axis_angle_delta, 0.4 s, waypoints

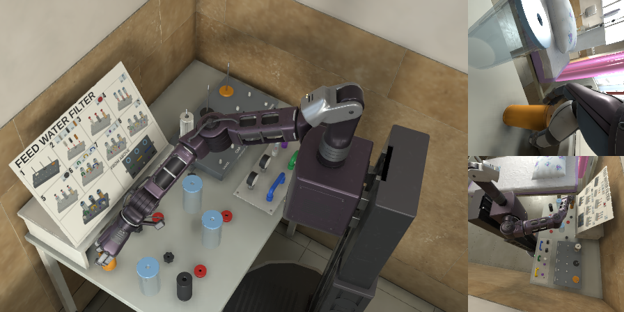R 545 230 80, 50 -1 -87, 3 100 0, 56, tips 13 5 105, 20 74 106, 5 74 105, -8 34 56, -18 33 50. Base. Camera 76 808 1475, 15 -58 -80, -94 -33 7

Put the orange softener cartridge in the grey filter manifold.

position: 0.0 0.0 -0.1; rotation: 0.59 0.58 -0.56 0.4; gripper: 4.7; thumb: 0.0 0.5 0.0; index: 0.0 -0.4 0.0; middle: 0.0 -0.5 0.0; ring: 0.0 0.0 0.0; little: 0.1 0.0 0.0
base: 0.0 0.0 0.0
